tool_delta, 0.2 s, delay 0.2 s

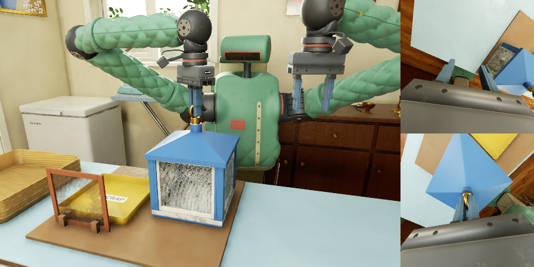R -14 165 714, 1 100 0, -57 0 82, 7. L 259 133 630, 0 100 0, -100 0 4, 56. Camera 455, 0 30 95, 100 1 0

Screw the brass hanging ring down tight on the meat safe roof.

R501500500500500563494 L500500500
